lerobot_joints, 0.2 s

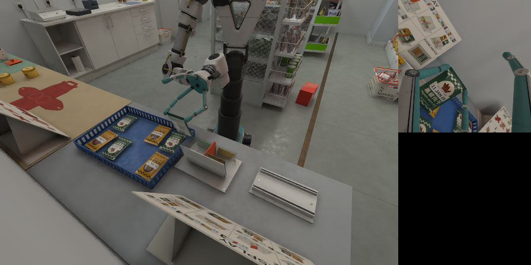R joints 18 22 -55 115 -50 -82 136, 610 -134 262, 94 -30 -17, -20 -87 44, 126, tips 0 -50 200, 95 55 195, -41 25 201. Torso joints 417. Base. Camera 1068 84 617, -71 -21 -68, -26 97 -3
{"j1.pos": 18.3, "j2.pos": 22.3, "j3.pos": -55.1, "j4.pos": 115.3, "j5.pos": -49.6, "j6.pos": -82.1, "j7.pos": 136.1, "grip.pos": 72, "thumb_x.pos": 0.0, "thumb_y.pos": -49.8, "thumb_z.pos": 199.6, "index_x.pos": 95.1, "index_y.pos": 54.7, "index_z.pos": 194.6, "middle_x.pos": -41.4, "middle_y.pos": 25.2, "middle_z.pos": 200.5, "t1.pos": 417.4, "forward.pos": 0.0, "left.pos": 0.0, "turn_left.pos": 0.0}

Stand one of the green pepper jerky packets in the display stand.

{"j1.pos": 21.4, "j2.pos": 15.9, "j3.pos": -57.9, "j4.pos": 107.9, "j5.pos": -52.4, "j6.pos": -82.5, "j7.pos": 137.4, "grip.pos": 63, "thumb_x.pos": 0.0, "thumb_y.pos": -38.7, "thumb_z.pos": 198.8, "index_x.pos": 95.1, "index_y.pos": 54.6, "index_z.pos": 194.6, "middle_x.pos": -31.5, "middle_y.pos": 12.4, "middle_z.pos": 199.0, "t1.pos": 417.1, "forward.pos": 0.1, "left.pos": -0.2, "turn_left.pos": 0.0}
